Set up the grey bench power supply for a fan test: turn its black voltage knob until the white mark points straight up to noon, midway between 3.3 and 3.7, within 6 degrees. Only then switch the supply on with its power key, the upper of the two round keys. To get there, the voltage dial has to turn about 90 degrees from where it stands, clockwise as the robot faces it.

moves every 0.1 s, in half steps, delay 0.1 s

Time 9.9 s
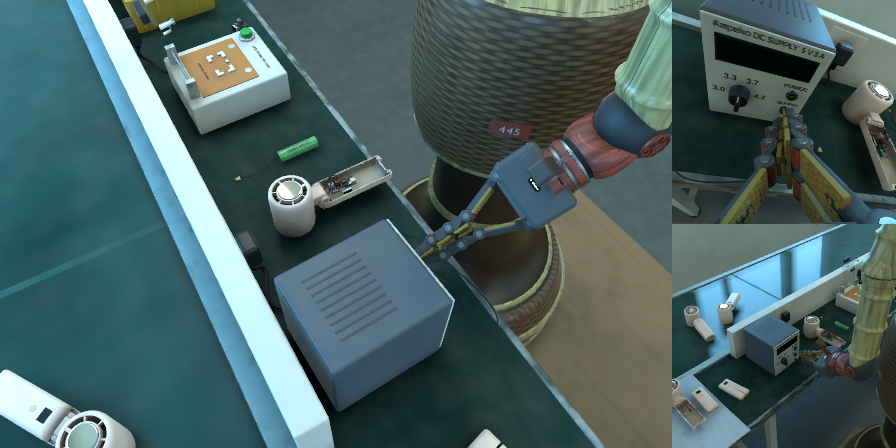C556 R523650340420553472451466580000e578512374

Re497490466
R498500502500500500500
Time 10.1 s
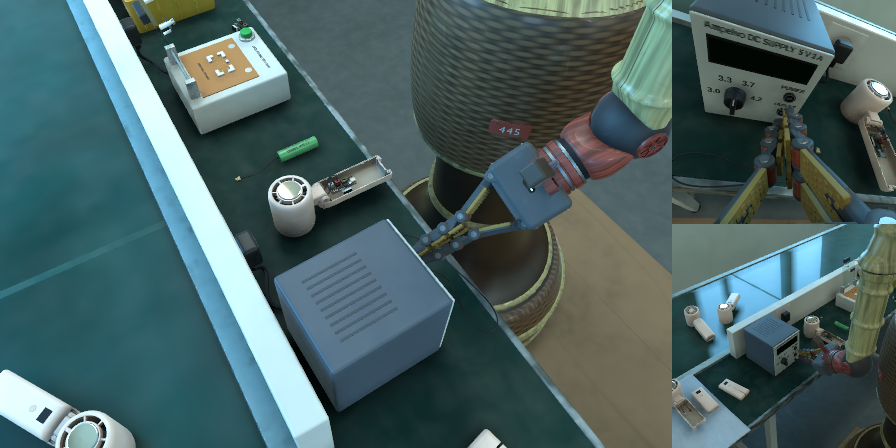C556 R523650340420554474451466580000e576510374

hold
R498500500
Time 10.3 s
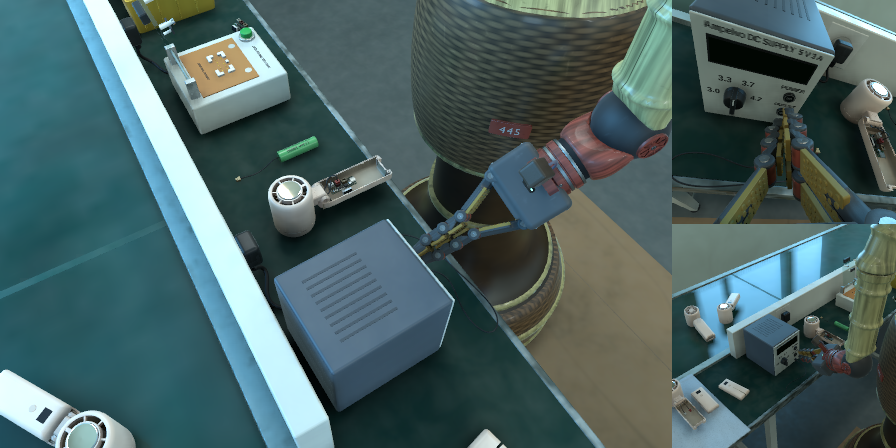C556 R522650340420554474451466580000e576510372

R492500498
R484500494
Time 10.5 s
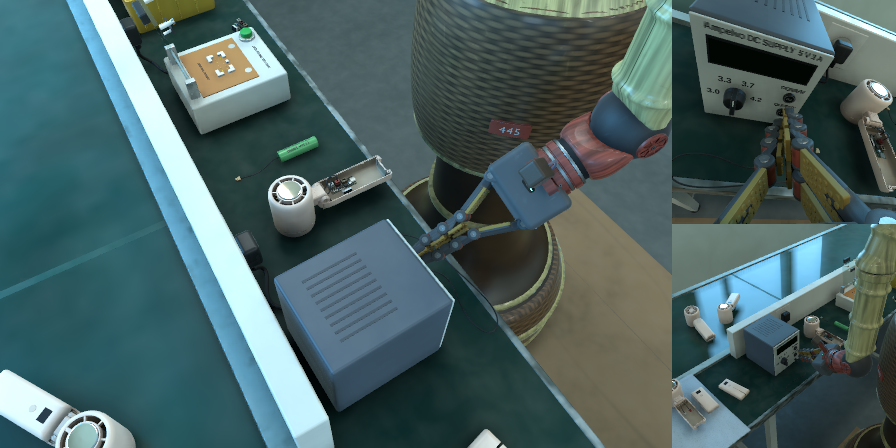C556 R522650340420554474451466580000e576510372

R482500494
R486502494
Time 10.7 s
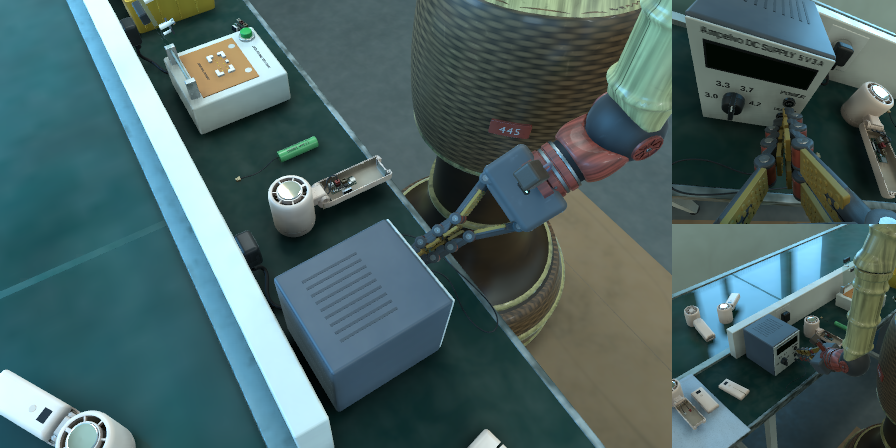C556 R520649339420554474451466580000e575510372

R490502496
R492500498
